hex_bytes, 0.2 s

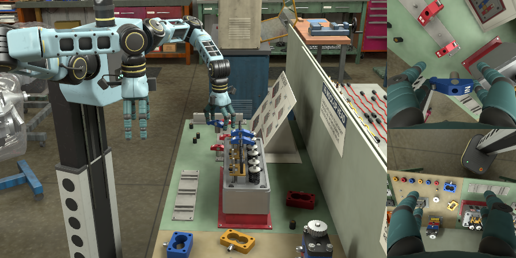R -154 432 1036, 0 100 0, -3 0 100, 112, tips 19 -66 131, 19 66 131, -19 66 131, -19 -66 131. L 87 663 1588, 0 100 1, 70 0 -71, 90, tips 19 53 131, 19 -53 131, -19 -44 131, -19 45 131. Base. Camera 831, -1 40 92, 100 2 0

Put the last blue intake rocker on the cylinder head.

8017FB8028008008000008008008008008008008008008008008008006419B56927E2808BF0318800800800800800800800800800800800800800800800
